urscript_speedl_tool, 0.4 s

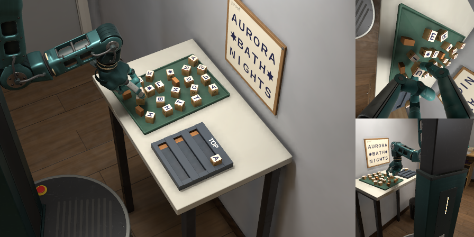R -159 1284 1261, 48 86 18, 83 -52 23, 32, tips 0 30 107, 19 11 157, -19 11 157. Base. Camera 1357, -2 74 67, 100 2 0

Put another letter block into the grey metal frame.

speedl(in_tool([-0.258, 0.106, 0.051, 0.06, 0.26, -1.58]), a=5)
rq_move(225)
set_thumb([0.000, 0.000, 0.000])
set_index([0.000, 0.000, 0.000])
set_middle([0.000, 0.000, 0.000])
set_base([0.000, 0.000, 0.000])
